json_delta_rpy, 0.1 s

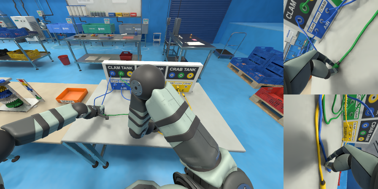R 334 -297 813, -39 -42 -82, 69 -72 4, 0, tips 13 32 105, 14 47 106, 5 37 57, -9 34 51. L 618 26 816, 11 6 -99, -90 43 -7, 2, tips 14 -30 104, 13 -50 105, 6 -38 53, -8 -36 46. Base. Head -27 41. Camera 130 -38 1370, 67 -34 -66, -45 -89 0

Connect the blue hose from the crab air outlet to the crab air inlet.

{"right": {"position": {"x": 0.0, "y": 0.1, "z": 1.5}, "index": {"index_x": 0.1, "index_y": -0.5, "index_z": -1.0}, "ring": {"ring_x": 0.0, "ring_y": 0.0, "ring_z": -1.0}}, "left": {"grip": 0.00}}
